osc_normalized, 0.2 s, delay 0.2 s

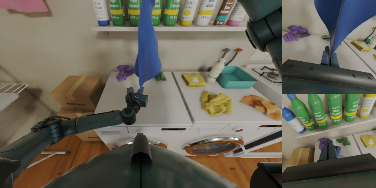R 534 -13 1385, 87 2 -50, 2 -100 -1, 2. L 533 -5 975, 96 -28 -11, -28 -96 1, 2. Base. Head 0 45. Camera 111 0 1355, 71 0 -71, 0 -100 0

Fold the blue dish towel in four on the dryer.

[0.001, 0.001, 0.003, -0.001, 0.002, 0.014, 1.00, 0.000, 0.000, 0.000, 0.000, 0.000, 0.000, 1.00, 0.000, 0.000, 0.000, 0.000, 0.000]
